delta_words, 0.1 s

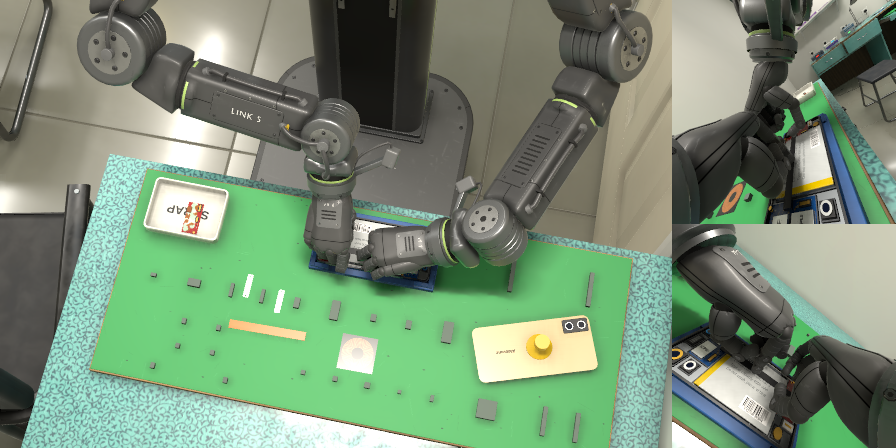R -29 1424 463, 12 99 -4, -17 -2 -98, 5, tips 15 27 91, 15 52 92, 5 36 62, -8 34 55, -18 33 50. L 7 1425 457, -38 92 6, 92 38 10, 0, tips 17 -37 67, 15 -39 104, 5 -36 63, -8 -34 55, -19 -33 50. Base. Camera 1462, -3 94 33, 100 3 0

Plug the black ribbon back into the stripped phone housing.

R left 4 up 3 near 3 tipaway 0 open 1t500499500i499501500m500500500r500500500l501500500 L left 2 down 2 tipaway 0t500499500i498488502m500500500r500500500l500500501 B500500500
